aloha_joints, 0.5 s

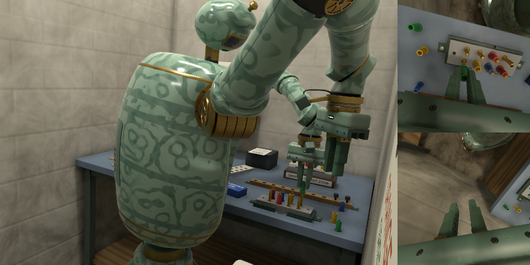R joints 12 128 14 142 149 -81 72, 313 -288 1030, -1 0 -100, -1 100 0, 19. L joints 120 6 -114 104 126 -77 160, 416 -17 896, 0 0 -100, -74 67 0, 12. Torso joints 252. Base. Camera -96 -852 1203, 20 96 -18, 98 -19 7
[2.091, 0.106, -1.986, 1.816, 2.191, -1.346, 2.801, 0.11, 0.201, 2.242, 0.242, 2.475, 2.593, -1.412, 1.261, 0.18, 0.252, 0.000, 0.000, 0.000]

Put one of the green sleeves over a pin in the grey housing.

[2.065, 0.100, -2.002, 1.812, 2.155, -1.326, 2.804, 0.00, 0.202, 2.242, 0.242, 2.475, 2.593, -1.412, 1.261, 0.18, 0.252, 0.000, 0.000, 0.000]
